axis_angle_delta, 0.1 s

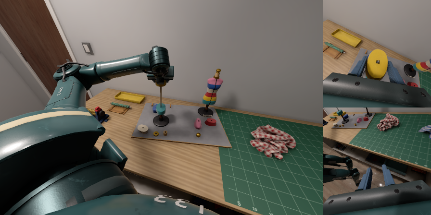R 356 -541 204, 39 66 -64, 86 -50 0, 29. L 486 411 304, 58 50 -65, 65 -76 0, 56. Base. Head 42 37. Camera 94 57 526, 60 53 -60, 66 -75 0

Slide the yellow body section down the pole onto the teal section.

right position: 0.0 0.0 0.0
left position: 0.0 0.0 -3.6; rotation: 0.94 -0.25 -0.22 0.1; gripper: 5.1
base: 0.0 0.0 0.0
